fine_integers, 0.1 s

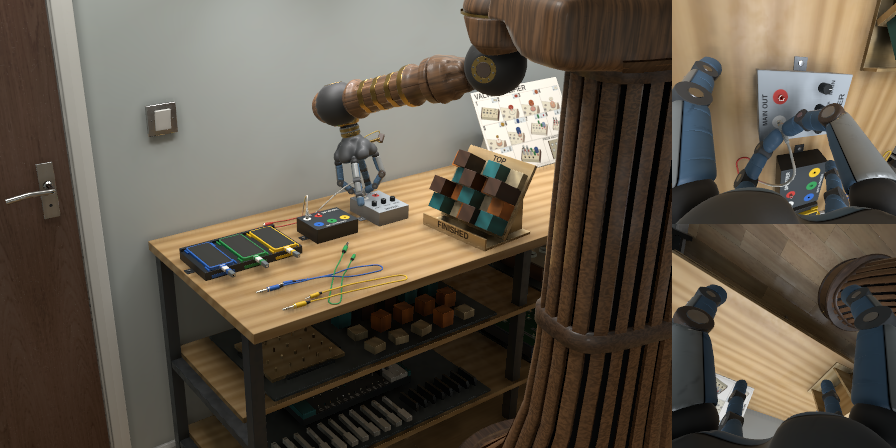R 411 -497 283, 0 0 -100, 0 100 0, 195, tips 0 -110 179, 109 0 179, 0 109 179, -109 0 179. L 755 232 61, -24 -15 -96, -45 -86 25, 3, tips 0 10 162, 115 0 177, 2 -13 162, -121 0 176. Base. Camera -1331 1165 938, 85 -34 -39, -38 -93 -1
41067,-49689,28309,-5,-31404,-2,19540,0,-10963,17891,10945,2,17896,1,10942,17898,-10945,2,17896,75528,23193,6129,28278,-7260,-2986,324,0,1013,16204,11539,-38,17711,216,-1270,16242,-12082,12,17551,0,0,0

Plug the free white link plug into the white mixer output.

41111,-49693,28288,-3,-31391,2,19540,0,-10955,17894,10935,2,17900,1,10935,17900,-10935,2,17900,75532,23285,5866,28293,-7259,-3006,0,0,-334,15067,11501,-38,17727,-47,918,14424,-12126,13,17524,5,0,-2
